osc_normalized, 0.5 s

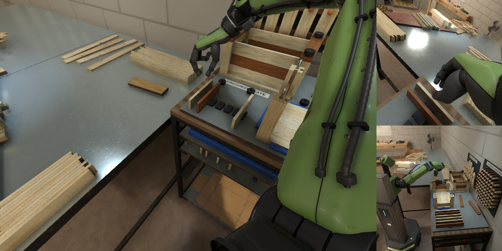R 527 -398 984, -8 14 -99, 75 66 3, 15, tips 15 32 124, 23 62 125, 7 62 125, -10 40 66. Base. Head -35 47. Camera 115 -46 1298, 56 -39 -73, -58 -82 0

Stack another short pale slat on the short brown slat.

[0.096, -0.064, -0.164, 0.113, 0.100, -0.460, 0.70, 0.000, 0.000, 0.000, 0.000, 0.000, 0.000, 0.000, 0.000, 0.000, 0.000, 0.000, 0.000, 0.000, 0.000, 0.000, 0.000, 0.000]
